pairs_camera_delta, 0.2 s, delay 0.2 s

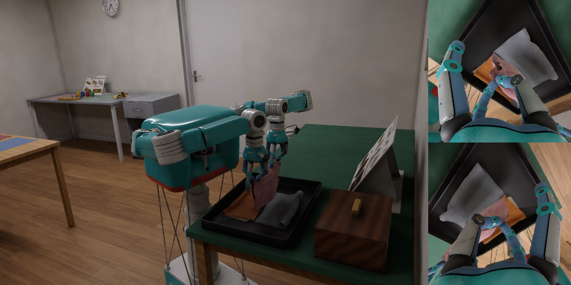R 146 129 1132, 8 96 29, -88 -7 47, 0, tips 0 -4 119, 76 0 122, 0 9 118, -75 0 121. L 255 67 1307, 7 95 30, 88 8 -47, 0, tips 0 0 120, 75 0 121, 0 -11 120, -76 0 121. Base. Camera 635, -8 -95 -29

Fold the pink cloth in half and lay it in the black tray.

R: position x=+1 y=+3 z=+1 thumb thumb_x=+0 thumb_y=+23 thumb_z=-20 index index_x=+0 index_y=+0 index_z=+0 middle middle_x=+0 middle_y=-30 middle_z=-27 ring ring_x=+0 ring_y=+0 ring_z=+0 | L: position x=+1 y=+1 z=+0 rotation rx=+0.0 ry=-0.2 rz=+0.0 thumb thumb_x=+0 thumb_y=-25 thumb_z=-24 index index_x=+1 index_y=+0 index_z=+0 middle middle_x=+0 middle_y=+34 middle_z=-31 | base forward=+0 left=+0 turn_left=+0.0
